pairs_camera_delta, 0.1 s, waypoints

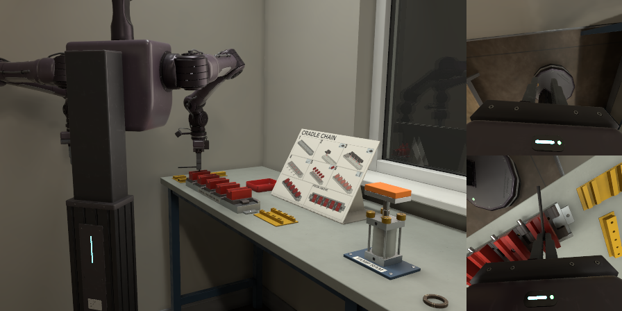R -149 48 1906, 0 99 17, -8 -17 98, 4. L -635 22 1783, 0 99 17, 95 -5 31, 26. Base. Camera 471, 0 -98 -17

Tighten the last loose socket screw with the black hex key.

R: position x=+0 y=+0 z=+2 rotation rx=+0.3 ry=+36.6 rz=+6.5 grip=-4 | L: position x=+0 y=+0 z=+0 rotation rx=-0.1 ry=+0.4 rz=-0.7 | base forward=+0 left=+0 turn_left=+0.0
